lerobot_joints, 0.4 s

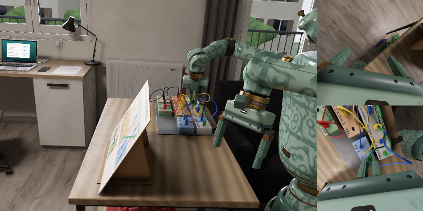R joints 115 48 -105 104 -120 110 -60, 497 -266 145, -3 -12 -99, -98 20 0, 12. L joints 138 59 -116 109 -120 108 -134, 503 344 237, 20 15 -97, 57 -82 -1, 110. Torso joints 268. Base. Camera 747 932 582, -7 -93 -36, -100 5 6
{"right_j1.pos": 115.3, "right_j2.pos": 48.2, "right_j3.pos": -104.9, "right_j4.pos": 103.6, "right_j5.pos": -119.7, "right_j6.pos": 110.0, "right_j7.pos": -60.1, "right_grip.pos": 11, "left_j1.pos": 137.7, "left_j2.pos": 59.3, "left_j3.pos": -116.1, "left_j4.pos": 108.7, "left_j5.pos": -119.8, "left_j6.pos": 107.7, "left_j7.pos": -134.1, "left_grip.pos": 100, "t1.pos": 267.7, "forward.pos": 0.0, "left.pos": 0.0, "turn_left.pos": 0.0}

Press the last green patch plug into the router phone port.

{"right_j1.pos": 122.6, "right_j2.pos": 44.9, "right_j3.pos": -117.9, "right_j4.pos": 97.7, "right_j5.pos": -128.1, "right_j6.pos": 116.8, "right_j7.pos": -74.6, "right_grip.pos": 0, "left_j1.pos": 137.7, "left_j2.pos": 59.3, "left_j3.pos": -116.1, "left_j4.pos": 108.6, "left_j5.pos": -119.8, "left_j6.pos": 107.7, "left_j7.pos": -134.2, "left_grip.pos": 100, "t1.pos": 267.7, "forward.pos": -0.1, "left.pos": 0.0, "turn_left.pos": 0.0}
